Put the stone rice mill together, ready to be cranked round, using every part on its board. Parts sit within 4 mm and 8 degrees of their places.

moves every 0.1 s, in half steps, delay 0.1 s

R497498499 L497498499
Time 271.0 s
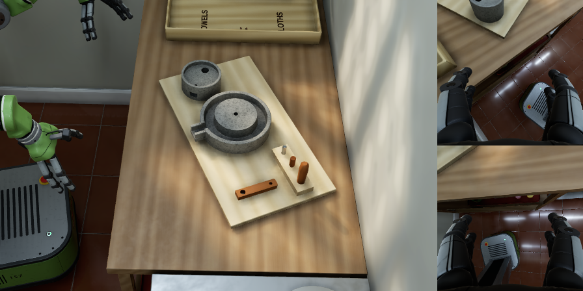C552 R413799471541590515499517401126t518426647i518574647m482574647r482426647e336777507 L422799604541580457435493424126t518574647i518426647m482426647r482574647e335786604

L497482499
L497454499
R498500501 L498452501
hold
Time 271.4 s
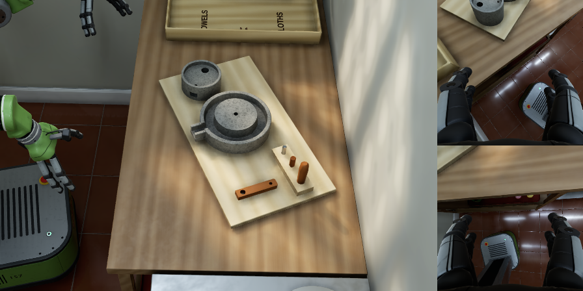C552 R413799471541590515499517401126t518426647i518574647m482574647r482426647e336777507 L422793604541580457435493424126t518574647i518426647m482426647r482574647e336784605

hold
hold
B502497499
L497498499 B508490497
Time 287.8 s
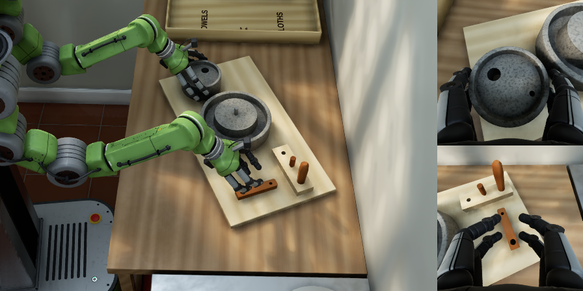C552 R531809469567575502503500400029t518478647i518523647m482523646r482477646e416785460 L495819569564577504506501400126t518574647i518426647m482426647r482574647e382794556

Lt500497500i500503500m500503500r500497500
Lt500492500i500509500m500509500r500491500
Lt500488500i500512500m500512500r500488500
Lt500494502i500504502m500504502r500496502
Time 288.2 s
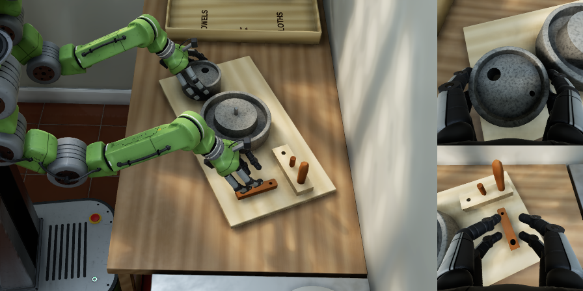C552 R531810469567575502503500400029t518478647i518523647m482523646r482477646e416785460 L495819569564577504506501400122t518568647i518431647m482432647r482568647e382794556

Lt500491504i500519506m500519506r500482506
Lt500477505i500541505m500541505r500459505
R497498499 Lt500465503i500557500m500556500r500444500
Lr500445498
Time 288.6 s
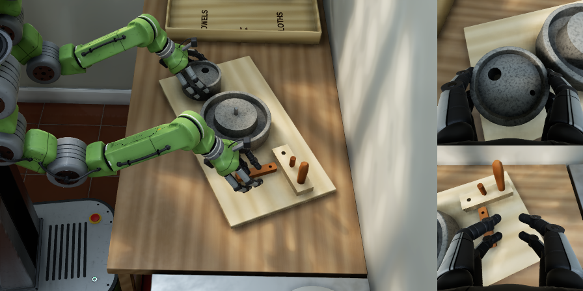C552 R531809469567575502503500400029t518478647i518523647m482523646r482477646e416785460 L495819569564577504506501400115t519565649i518434648m482434649r482565649e382794556

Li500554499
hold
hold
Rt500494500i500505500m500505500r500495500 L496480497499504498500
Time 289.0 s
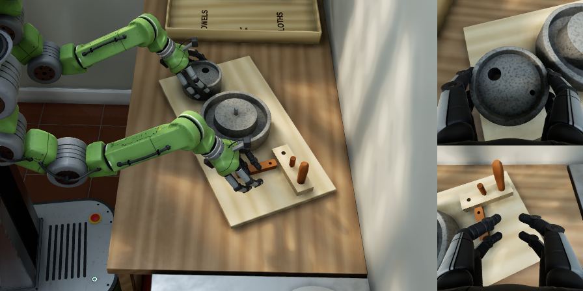C552 R531809469567575502503500400029t518478647i518523647m482523646r482477646e416785460 L495819569564577504506500400114t519564649i518435648m482434649r482565649e382793556

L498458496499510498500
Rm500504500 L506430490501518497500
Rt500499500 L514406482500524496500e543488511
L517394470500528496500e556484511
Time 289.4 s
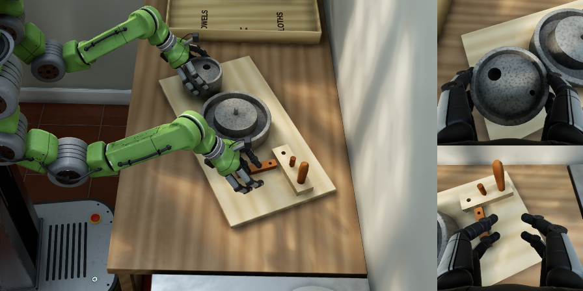C552 R531810470566575502503500400039t518472647i518527647m482528646r482472647e416785460 L496812568563578498497500400114t519564649i518435648m482434649r482565649e384793556

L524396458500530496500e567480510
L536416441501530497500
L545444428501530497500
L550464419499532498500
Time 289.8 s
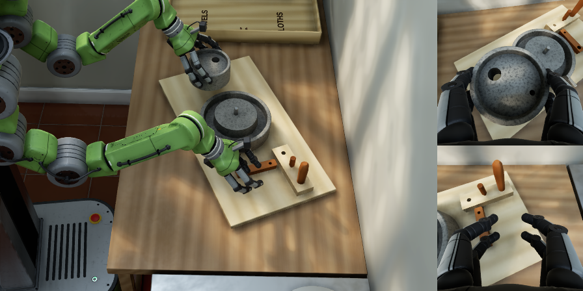C552 R531809470567575502503500400039t518472647i518528647m482528646r482472647e416785460 L502796558562577485476500403114t519564649i518435648m482434649r482565649e396789558

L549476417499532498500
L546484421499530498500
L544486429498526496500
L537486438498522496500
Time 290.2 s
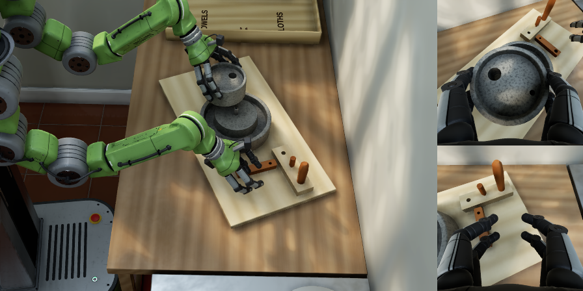C552 R531810469567575502503500400039t518472647i518528647m482528646r482472647e416785460 L513795541556578472455500411114t519564649i518435648m482434649r482565649e409785556

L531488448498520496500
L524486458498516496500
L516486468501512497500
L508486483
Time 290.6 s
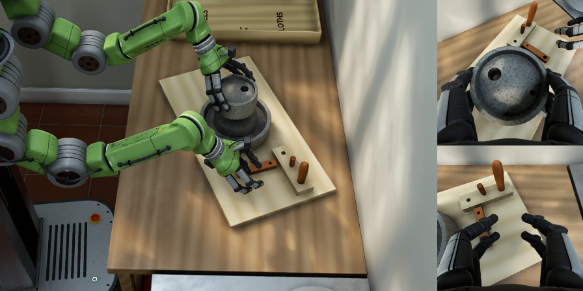C552 R531810469567575502503500400039t518472647i518528647m482528646r482472647e415785460 L520795530553577464444500417114t519564649i518435648m482434649r482565649e417781554

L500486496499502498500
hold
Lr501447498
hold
